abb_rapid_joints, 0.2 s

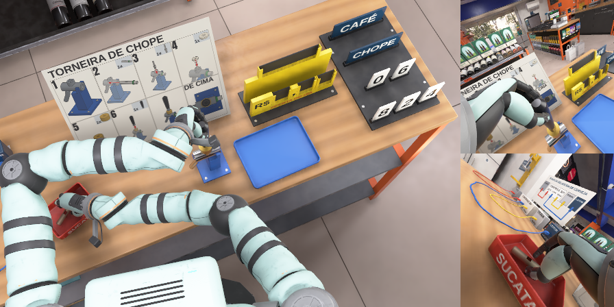R joints 73 -10 -87 58 31 -26 66, 380 318 881, 7 38 -92, 45 81 37, 13, tips 13 22 104, 13 57 106, 5 37 59. L joints 89 35 -65 108 82 -102 143, 489 -49 1119, 9 -41 -91, -98 -22 0, 22, tips 13 -22 104, 19 -56 105, 3 -57 105. Torso joints 303. Base. Camera 18 -85 2197, 35 -2 -94, -5 -100 0
T_ROB_R: MoveAbsJ [72.8,-9.9,-86.8,58.4,30.5,-25.5,66.1], vmax, fine, tool0;
T_ROB_R: g_MoveTo 12.6;
T_ROB_R: Set_thumb [13.2,22.1,103.6];
T_ROB_R: Set_index [13.0,57.2,105.8];
T_ROB_R: Set_middle [5.1,37.3,58.9];
T_ROB_L: MoveAbsJ [88.7,34.7,-65.3,107.8,81.9,-101.6,143.1], vmax, fine, tool0;
T_ROB_L: g_MoveTo 21.8;
T_ROB_L: Set_thumb [13.0,-21.9,104.3];
T_ROB_L: Set_index [18.5,-55.8,105.4];
T_ROB_L: Set_middle [3.2,-56.8,104.8];
Set_torso [303.0];
Set_base [0.0,0.0,0.0];

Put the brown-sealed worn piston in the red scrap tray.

T_ROB_R: MoveAbsJ [73.2,-9.4,-86.4,59.6,31.0,-26.4,66.3], vmax, fine, tool0;
T_ROB_R: g_MoveTo 18.3;
T_ROB_R: Set_thumb [12.3,16.4,105.5];
T_ROB_R: Set_index [12.9,57.0,105.8];
T_ROB_R: Set_middle [5.1,37.3,60.8];
T_ROB_L: MoveAbsJ [88.7,34.7,-65.2,107.7,82.0,-101.6,143.0], vmax, fine, tool0;
T_ROB_L: g_MoveTo 7.2;
T_ROB_L: Set_thumb [14.2,-32.7,101.5];
T_ROB_L: Set_index [17.7,-50.8,103.8];
T_ROB_L: Set_middle [3.8,-52.0,103.2];
Set_base [0.1,0.1,0.0];
